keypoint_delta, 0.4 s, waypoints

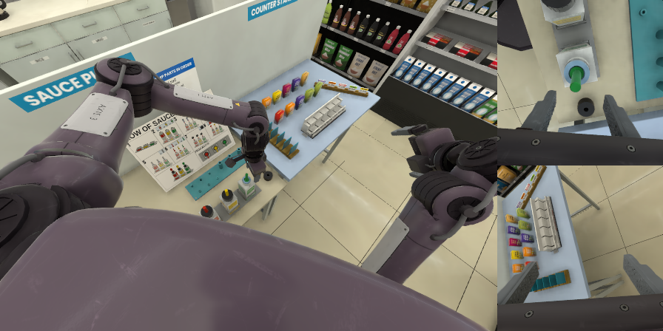R 411 388 260, 20 77 61, 44 49 -75, 110. L 16 634 334, 0 100 -1, -41 0 91, 61. Base. Camera 1580, 0 87 50, 100 0 0

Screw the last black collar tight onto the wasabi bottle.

R501500501499501499499501499 L556569543473500480529501521 B500500500
